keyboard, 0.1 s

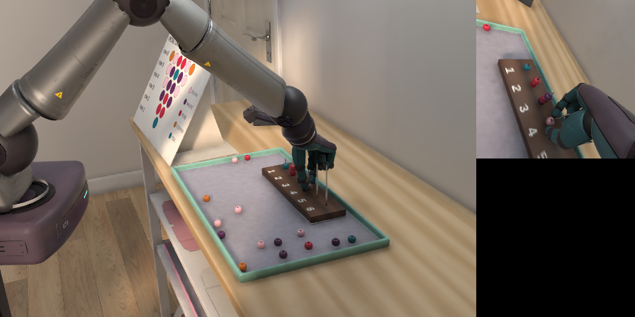R 124 551 1165, 0 100 0, 55 0 84, 11, tips 15 29 124, 15 65 125, 7 44 64, -10 42 57, -22 41 52. Camera 598, -2 39 92, 100 5 0

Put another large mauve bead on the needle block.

> r20 z2 middle 0 0 5 ring 0 -1 4 little 1 -1 4
